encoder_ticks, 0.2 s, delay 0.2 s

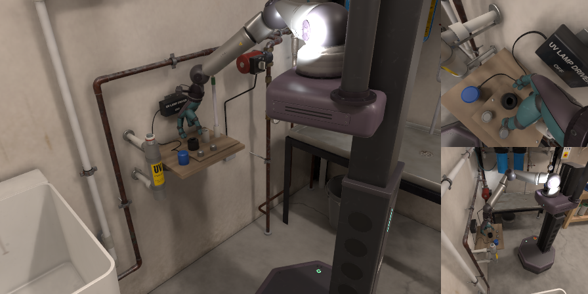R joints 44 90 53 74 102 -37 -151, 600 -66 75, -37 15 -92, 93 2 -37, 79, tips 15 2 124, 24 94 125, 6 97 125, -10 41 66, -22 39 60. Torso joints 856. Base. Camera -236 842 663, 54 -70 -47, -81 -58 -6
2545,3077,2651,2886,3207,1624,333,79,15,2,124,24,94,125,6,97,125,-10,41,66,-22,39,60,856,0,0,2048

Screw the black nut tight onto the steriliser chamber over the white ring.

2538,3099,2643,2865,3199,1635,334,61,15,9,124,24,85,125,7,88,125,-10,41,65,-21,39,60,856,0,0,2048
